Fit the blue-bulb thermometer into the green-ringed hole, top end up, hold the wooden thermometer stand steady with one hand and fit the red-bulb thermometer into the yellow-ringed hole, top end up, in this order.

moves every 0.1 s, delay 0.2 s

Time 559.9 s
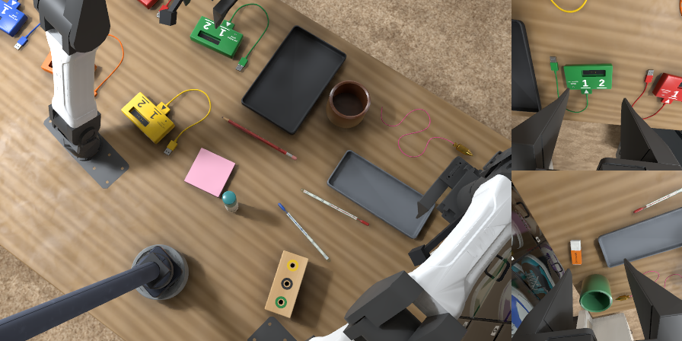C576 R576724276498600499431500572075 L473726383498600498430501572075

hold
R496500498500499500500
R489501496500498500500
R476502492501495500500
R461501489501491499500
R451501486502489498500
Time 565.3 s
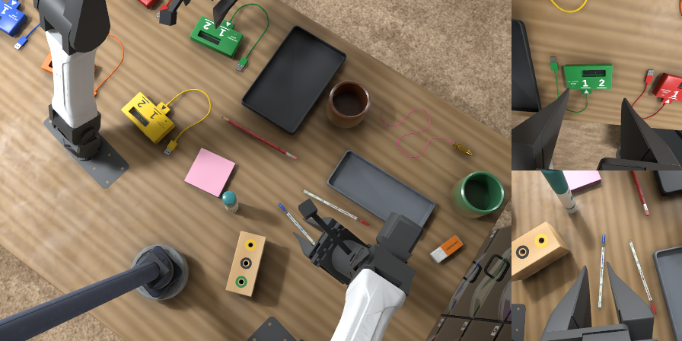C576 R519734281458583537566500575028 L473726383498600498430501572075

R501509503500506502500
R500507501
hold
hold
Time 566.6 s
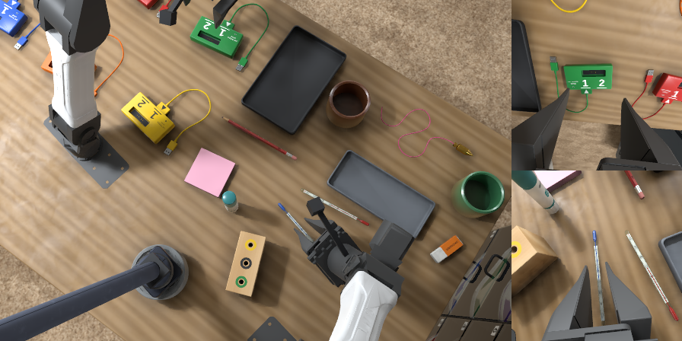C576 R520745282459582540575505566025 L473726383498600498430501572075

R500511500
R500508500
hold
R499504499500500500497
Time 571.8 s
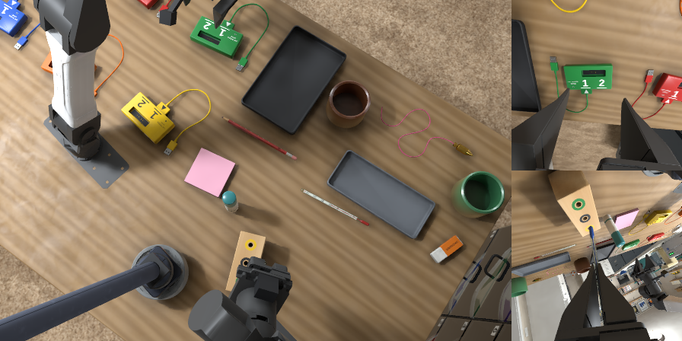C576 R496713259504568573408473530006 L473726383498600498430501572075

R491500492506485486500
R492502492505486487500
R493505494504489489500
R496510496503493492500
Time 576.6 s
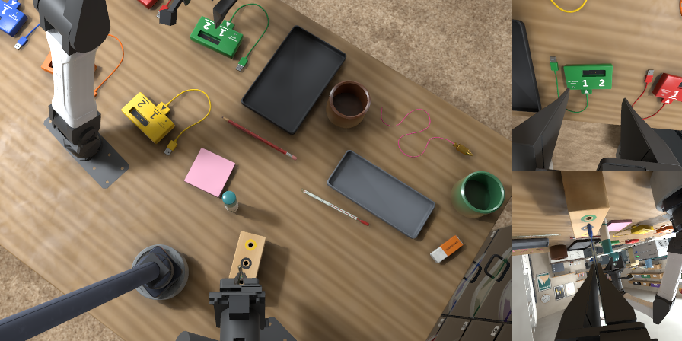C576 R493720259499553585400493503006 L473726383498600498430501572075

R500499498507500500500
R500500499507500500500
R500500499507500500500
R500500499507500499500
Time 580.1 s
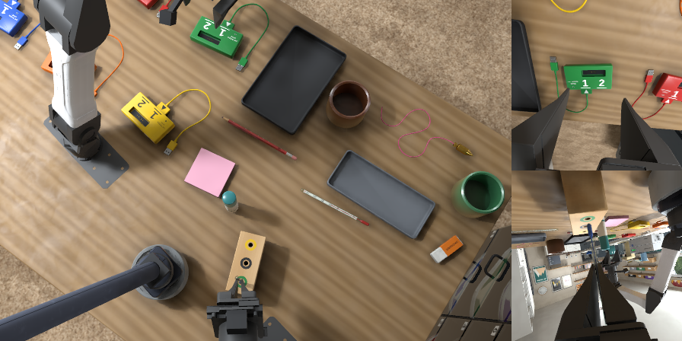C576 R492719256498546589400493501006 L473726383498600498430501572075

R500502500
hold
hold
hold
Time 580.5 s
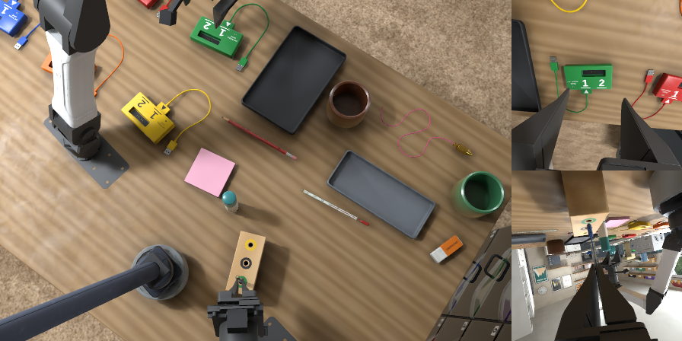C576 R493720257498546589400494501006 L473726383498600498430501572075

R499501500
R499502499
R499503499
R499503500
R499503500
R499503500
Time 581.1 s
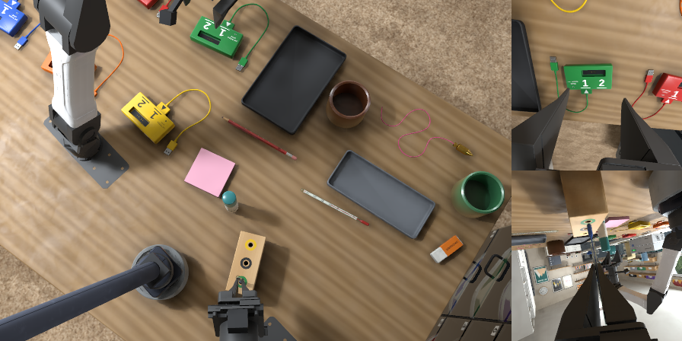C576 R492721257498546589400493501006 L473726383498600498430501572075

R500504500
R500504500
R500505500
R500507500
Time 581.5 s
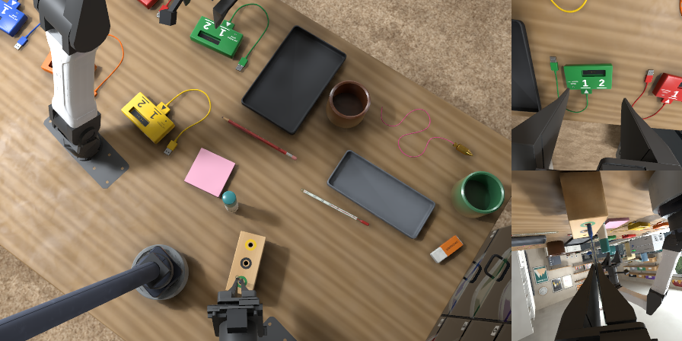C576 R492721257498546589400493501006 L473726383498600498430501572075

R500509500
R500511499
R499512499
R500509499
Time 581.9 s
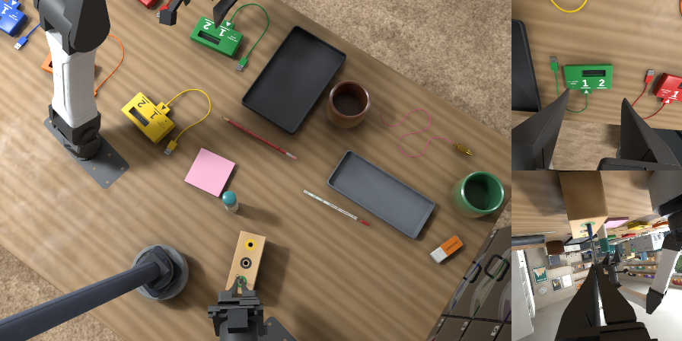C576 R492722257498545589400493501006 L473726383498600498430501572075

R499508499
R500508499
R500509499
R500508499
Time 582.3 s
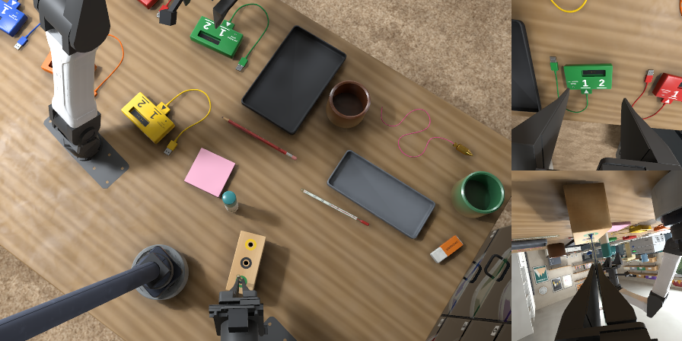C576 R492725257498545589400494501006 L473726383498600498430501572075

R500508500
R500508500
R499509499
R500508499
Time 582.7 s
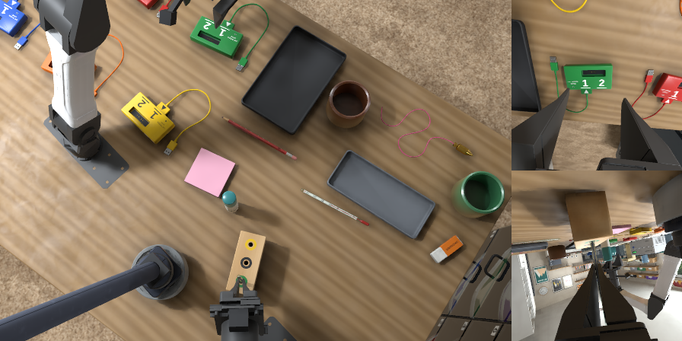C576 R492728257498545589400493501006 L473726383498600498430501572075

R500508500
R500509500
R500511499
R500510499
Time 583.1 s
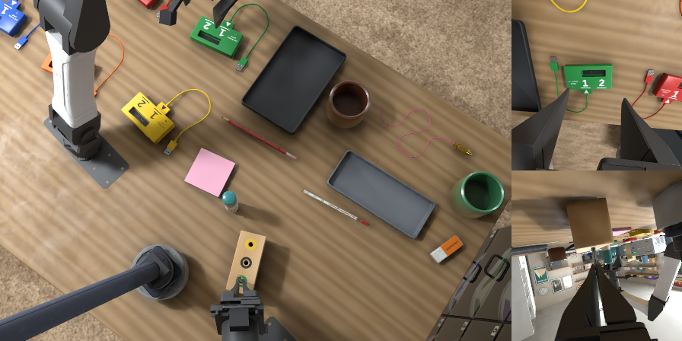C576 R492730257498545589400493501006 L473726383498600498430501572075

R500508499
R500506499
hold
hold
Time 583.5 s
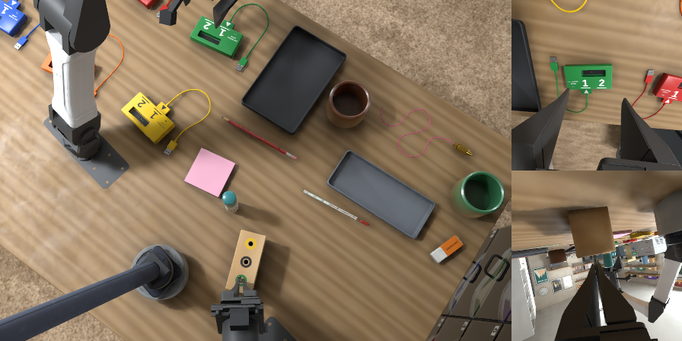C576 R492732257498545589400493501006 L473726383498600498430501572075

R500503498499500500522
R500502498
hold
hold
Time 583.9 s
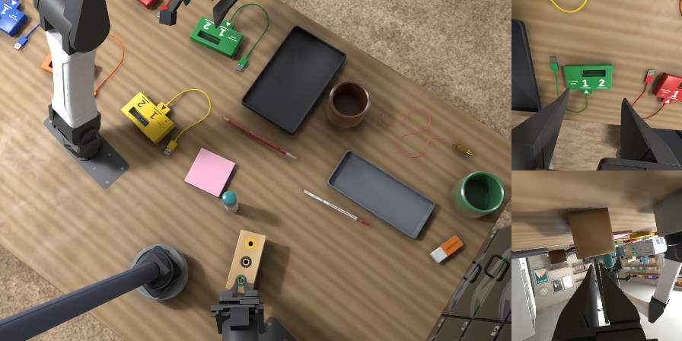C576 R492732257498545589400493501022 L473726383498600498430501572075

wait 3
R499495497496499500500
R499489495493499500500 L500499499500500500460
R499476490488499500500 L500495495500502498460
R501465486483499501500 L501489488500504496460
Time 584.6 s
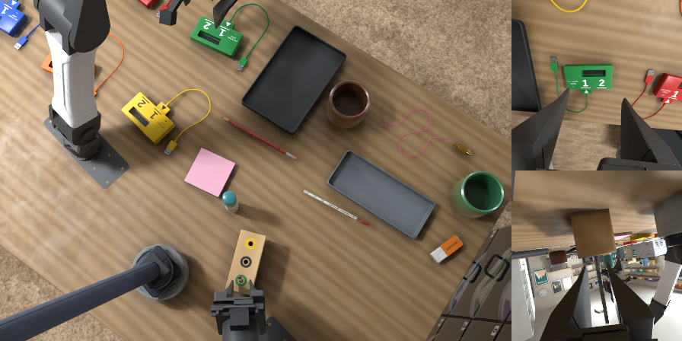C576 R492732256498548588400494501028 L473725383498600498430501572073

R503460483480499500500 L503479474500509492481
R506464483479498499500 L506471461500513488500
R513477488480495495500 L506468454500515485500
R521489496481493493500 L506469453500515485500
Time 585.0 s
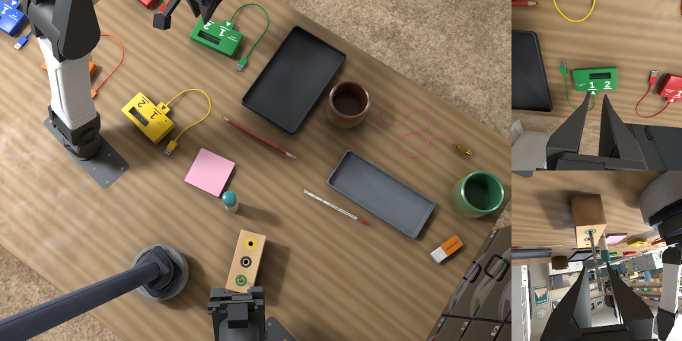C576 R492719251496565576400493501028 L474721376505600497436505577020

R526499503483490491500 L505473454500515486500
R527503507485489492500 L505477455500515486500
R526504509487489492500 L505480454500516486500
R526506510487489492500 L506482454500516485500
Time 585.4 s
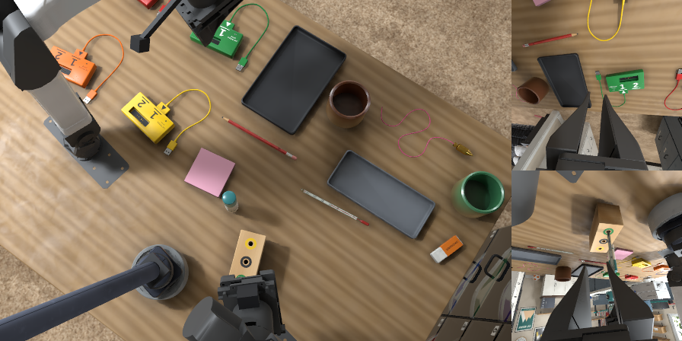C576 R500716250498583555400503492028 L476710359524597495455516588020

R526507512486489491500 L506485454500516485500
R526508514486488491500 L506488455500515485500
R525508516486489491500 L506491455500515486500
R524508517486489491500 L506493455500515485500
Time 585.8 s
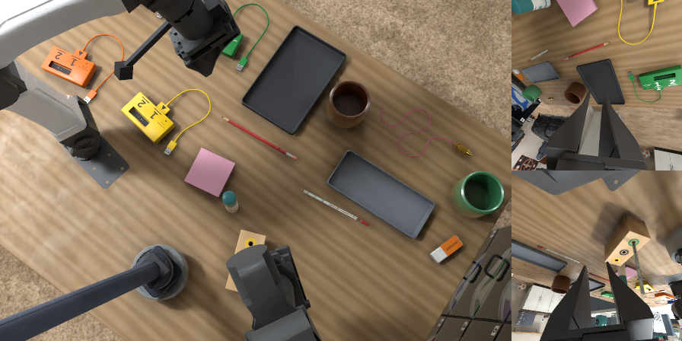C576 R511719253502592538404512476028 L479703342540591488478523595020

R523509517485489491500 L505496454500515485500
R522509518484488492500 L505499453500515485500
R521509519485488492500 L505501452500515486500
R521509521485488491500 L505504453500515486500
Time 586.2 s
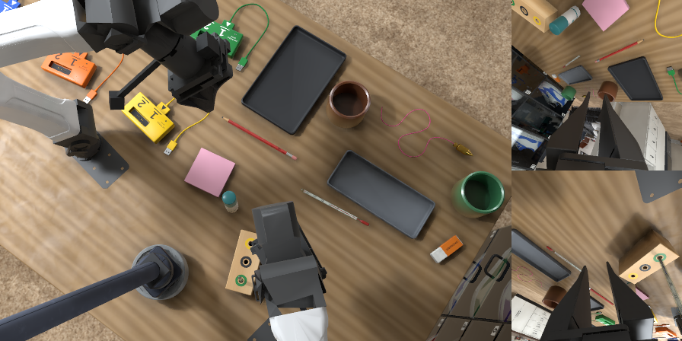C576 R520723259510597520410517460028 L481701325554581479502525597020

R520509521485489490500 L506508454500515486500
R520508523485489490500 L506512453500515486500
R519508523485489490500 L506515453500515486500
R518509525484489490500 L506518453500515485500
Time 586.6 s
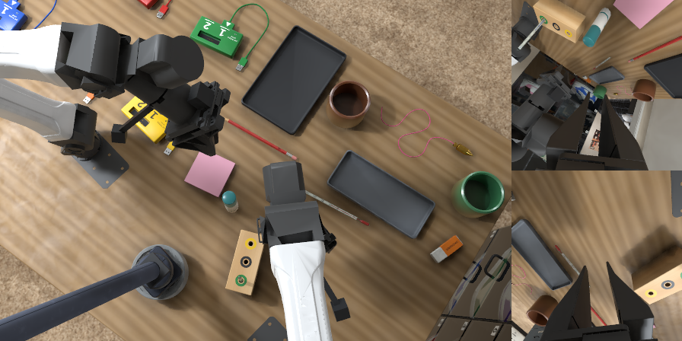C576 R527726266520598503419518444028 L483703307563570466526522594020

R517510526484489490500 L506521455500515485500
R517510528484489491500 L505524455500515485500
R517510529484489490500 L505527454501515485500
R516510529485489490500 L505529455501515486500
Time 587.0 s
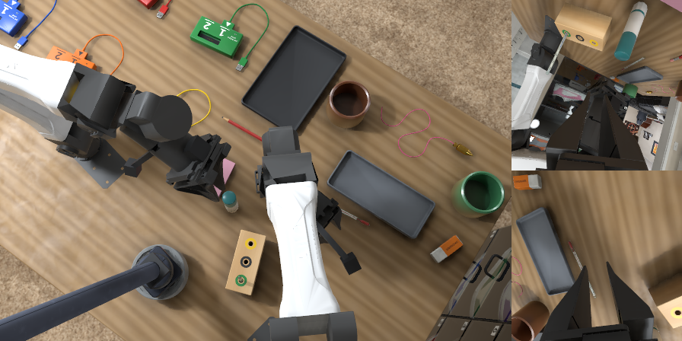C576 R534729276533594487431515429028 L486710289567557453548515586020

R513510527486490491500 L504529459501514487500
R511510524487492492500 L503528465500512489500
R507511516491495495500 L502522474500509492500
R504512508495497497500 L501515483501506494500
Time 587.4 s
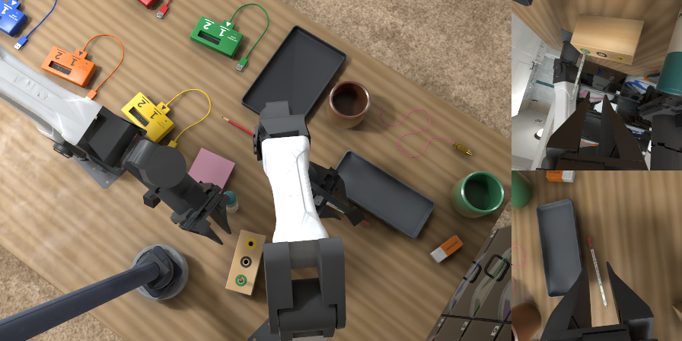C576 R539733287547585476443508418028 L488720273566545440565505576020

R502508502 L500508491
hold
L500503499
hold
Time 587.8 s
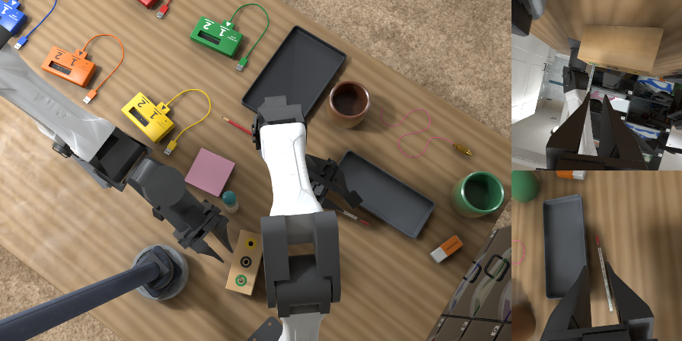C576 R540736290550582473446505416028 L488724267565541436570500571020

R501502500 L500503500
R501505500 L502506498
R500510499499499500497 L504510496502501499500
R500515498 L508515494504501498500
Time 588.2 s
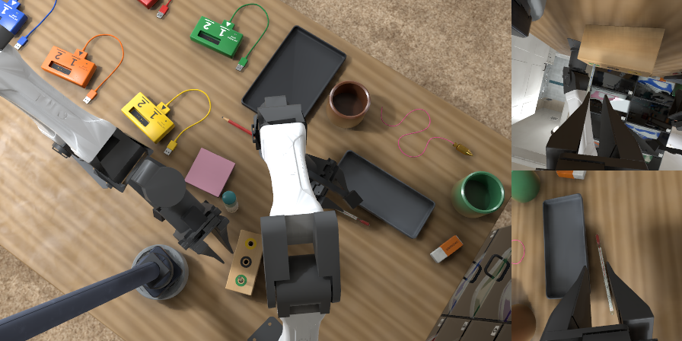C576 R540736290550582473446505416028 L488724267565541436570500571020

R498519499498499501500 L510518492504501497500
R499520499 L509519492504501498500
R499521498499499501500 L507517494
R500519498 L504513497
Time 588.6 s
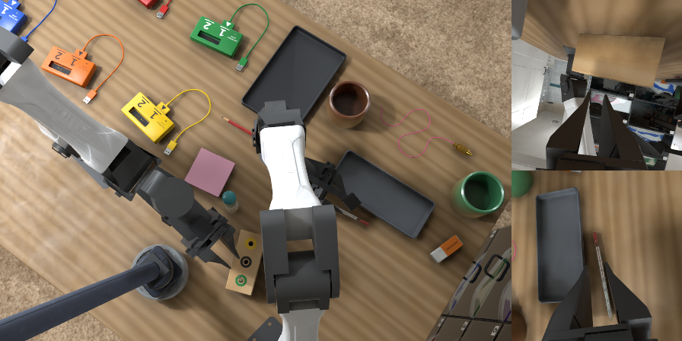C576 R540742289550582472446504416025 L491730264565542437571496570020

R499516498499499501496 L502509499501500499500
R499512499 L498509501502500500500
R500508499 L495513504503500503500
L491519507504500506500
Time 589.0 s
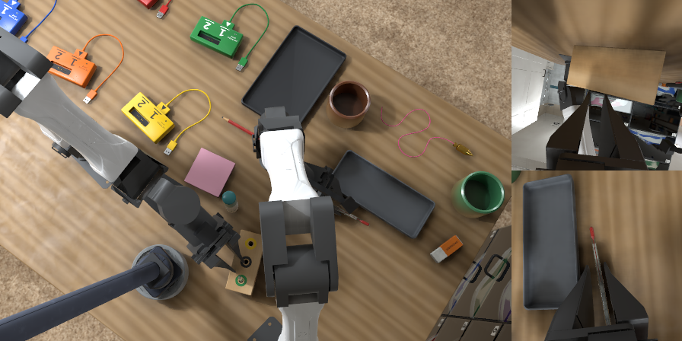C576 R540748289549582472447503415021 L493734263565542437571494570020

R498504500499500500497 L486528510507500509500
L480536513509500512500
R500503500500500500497 L476544517510500515500
L475545517510500516500
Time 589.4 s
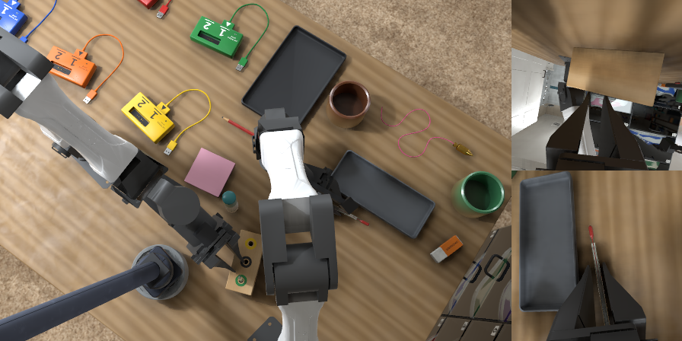C576 R540749289550582472447503415018 L492735263565543438571494570020

R500504500500500500497 L475545516
hold
R499504500500500501497
hold
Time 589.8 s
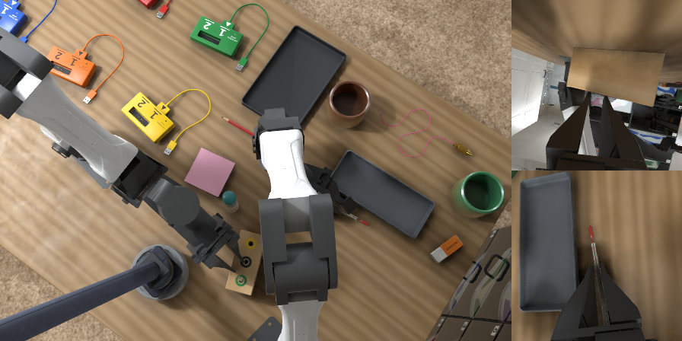C576 R540749289550582472447503415012 L492735263565543437571494570020

R499504501500500500497
hold
R500502501
R500497501
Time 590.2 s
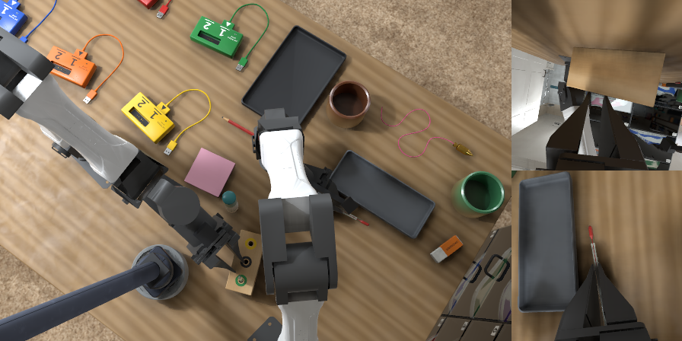C576 R540749289550582472447503415006 L492735263565543437571494570020

R499490500501500501500
R493480499503499507500
R487472496506499513500
R481471495508498517500
R481476492508498518500
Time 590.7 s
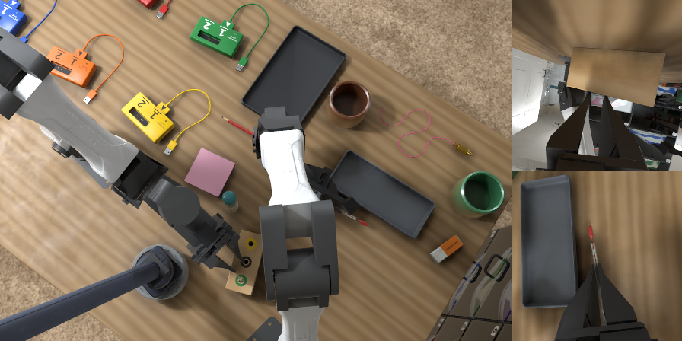C576 R538745288545585473447501415006 L492735263565543437571494570020

R480482491507497518500
R479485490507497519500
R479485491507498519500
R480485491508498519500
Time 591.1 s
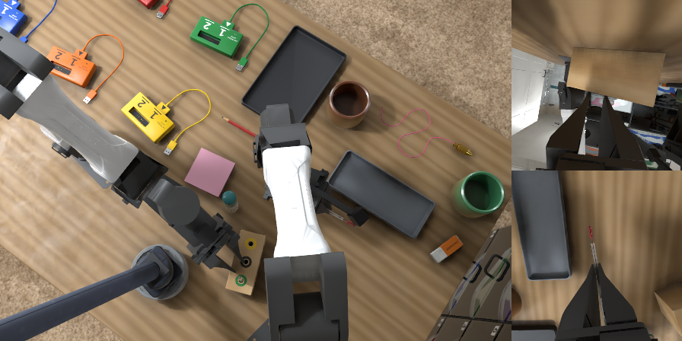C576 R531736286525596484449498414006 L492735263565543437571494570020

R481485492508498519500
R481486492507498519500
R481486492507498519500
R481486491508498519500
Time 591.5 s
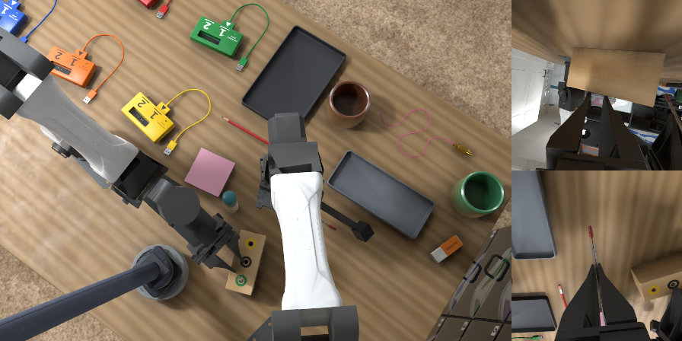C576 R524731283500600494453495412006 L492735263565543437571494570020

R481485491508498519500
R480485490508498519500
R480486491508498519500
R481486490508498519500
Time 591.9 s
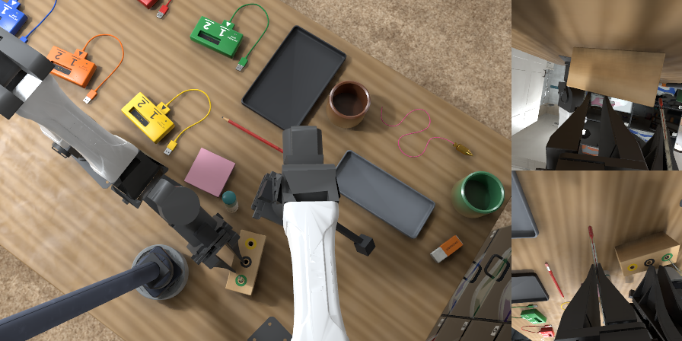C576 R516725280475597504456492410006 L492735263565543437571494570020

R481485491508498519500
R480485491508498519500
R480485492508498519500
R481486492508498519500
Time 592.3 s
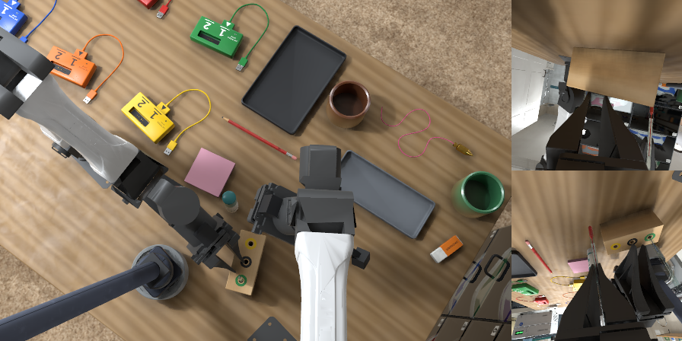C576 R509720277452587512461491408006 L492735263565543437571494570020

R481486492508498519500
R480487491507498519500
R481490492507498518500
R485495493506499515500
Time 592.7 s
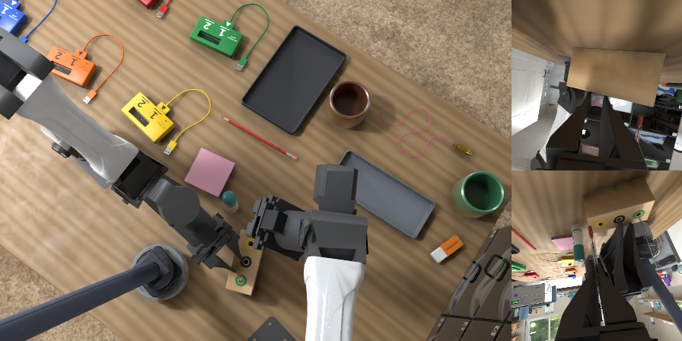C576 R502715274432571519466492406006 L492735263565543437571494570020

R490503496504500510500
R495508498
R498508500
R499503500501500501500
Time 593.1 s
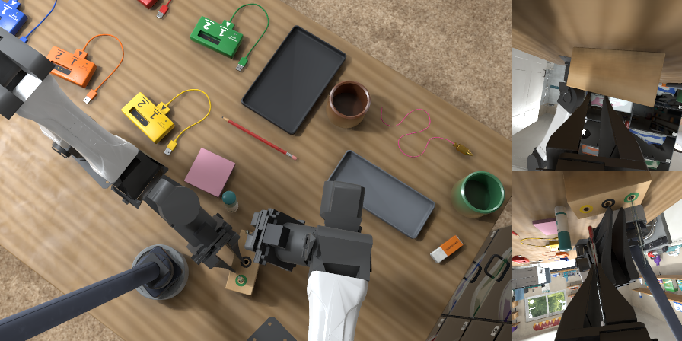C576 R496714272421557522468492405006 L492735263565543437571494570020

R500500501
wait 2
R500502501
R500505501500499501500
R500507502
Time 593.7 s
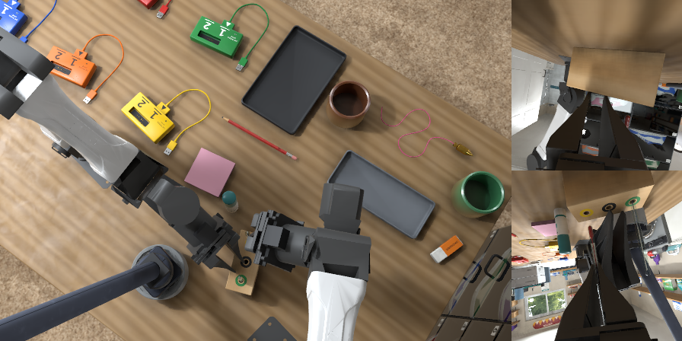C576 R496716272420557522469492405006 L492735263565543437571494570020

R500508502
R500507502
R500505501
R500503501
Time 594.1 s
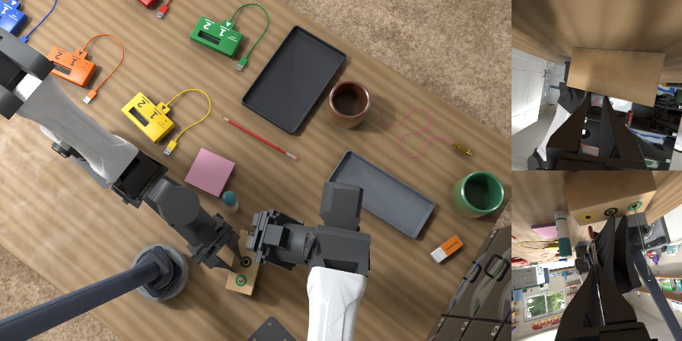C576 R496718272420556521469492405006 L492735263565543437571494570020

R500502501
R500502501
hold
hold
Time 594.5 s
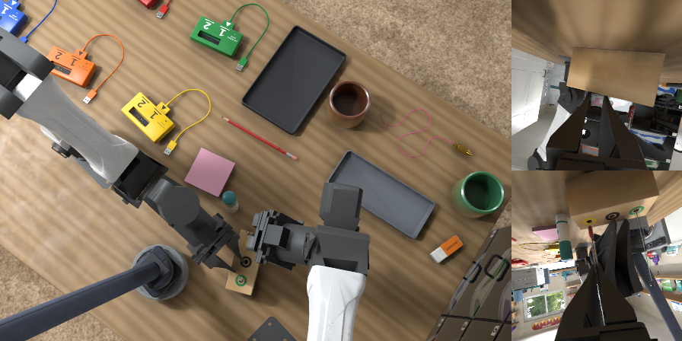C576 R497719272420556521469492405006 L492735263565543437571494570020

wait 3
R499501500
R499502500
R499502500
R499502501
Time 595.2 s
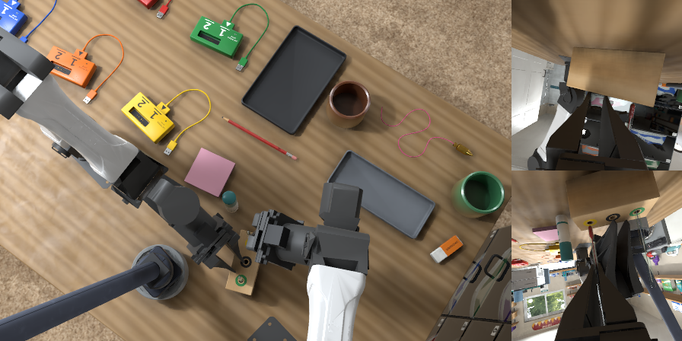C576 R496720272420556521470492405006 L492735263565543437571494570020

hold
R499502500
R499503500
R500503500500500501500
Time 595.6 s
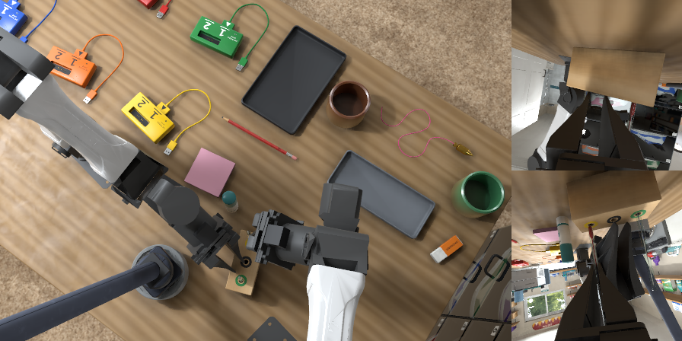C576 R496721272420556521470492405006 L492735263565543437571494570020

R500502500
R499503500
R499503500
R500504501
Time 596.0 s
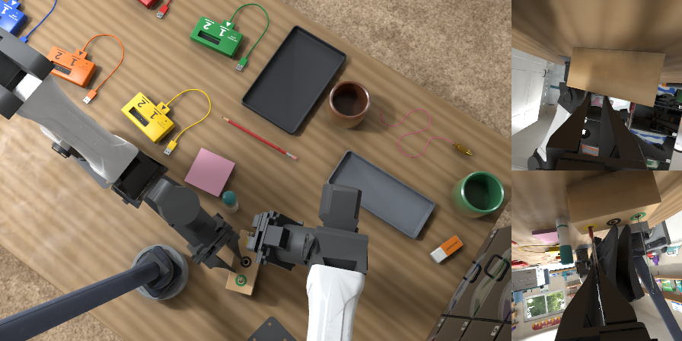C576 R496722272420556521470492405006 L492735263565543437571494570020

R500505501
R500506501
R500506501
R499506501
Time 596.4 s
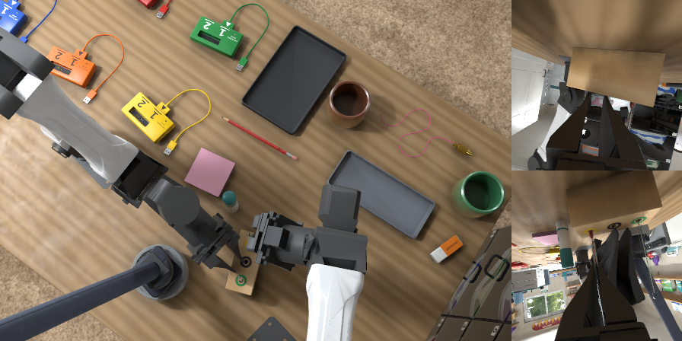C576 R496723272420556521469491405006 L492735263565543437571494570020

R499506501
R500507501
R500507501
R500507501
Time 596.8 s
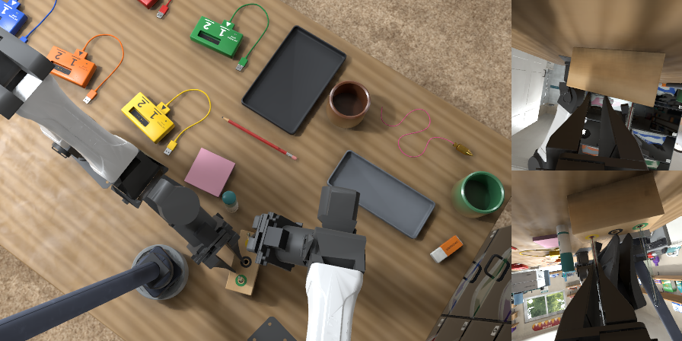C576 R496726272420556521470491405006 L492735263565542437571494570020

R501506501
R500507500
R499507500
R499507501
